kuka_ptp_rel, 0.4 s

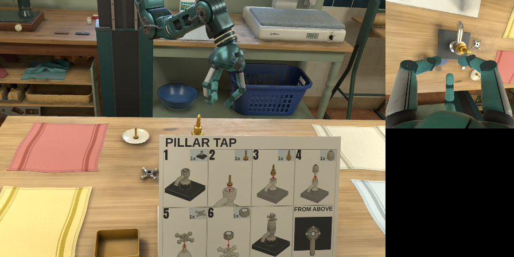R joints -29 30 92 8 -82 144, 553 234 234, 22 -17 -96, -50 -87 4, 40, tips 0 -28 151, 24 14 151, -25 15 151. Torso joints 818. Base. Camera 1394 -32 716, -81 19 -55, 19 98 7

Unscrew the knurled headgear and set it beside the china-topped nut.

PTP_REL {A1 7.47, A2 4.28, A3 -0.39, A4 4.05, A5 -4.97, A6 10.70}
GRIP(47.8)
